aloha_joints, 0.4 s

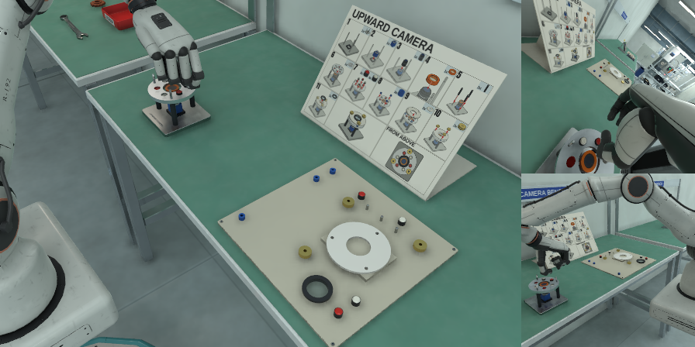R joints -41 45 67 -71 119 94, 592 291 119, 0 -9 -100, 2 -100 9, 13, tips 25 42 154, 25 91 157, 9 62 104, -14 58 92, -31 57 82. Torso joints 503. Camera 101 -565 720, 48 56 -68, 76 -65 0
[-0.719, 0.791, 1.170, -1.247, 2.080, 1.642, 0.09, 0.025, 0.042, 0.154, 0.025, 0.091, 0.157, 0.009, 0.062, 0.104, -0.014, 0.058, 0.092, -0.031, 0.057, 0.082, 0.503]

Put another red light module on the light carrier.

[-0.593, 0.683, 1.386, -1.192, 1.827, 1.698, 0.10, 0.025, 0.042, 0.154, 0.024, 0.091, 0.157, 0.009, 0.062, 0.105, -0.014, 0.057, 0.094, -0.030, 0.056, 0.084, 0.503]
